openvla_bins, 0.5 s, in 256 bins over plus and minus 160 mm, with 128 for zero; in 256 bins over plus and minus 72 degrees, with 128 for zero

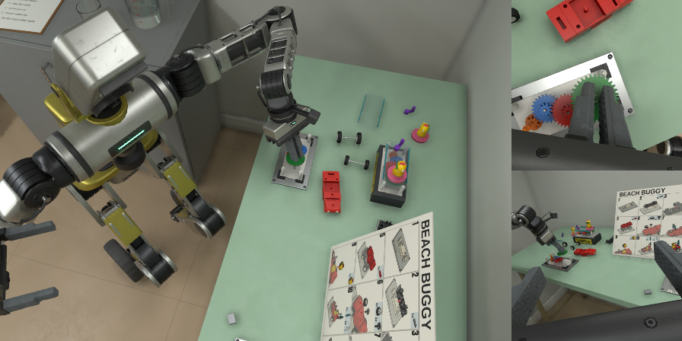R -344 146 676, 95 -22 20, 30 79 -53, 110. L 104 -41 1047, 29 74 61, -74 58 -34, 7. Base. Camera 961, -1 -52 -85

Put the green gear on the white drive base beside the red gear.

128 128 128 128 128 128 255 129 134 144 128 128 128 0 128 128 128
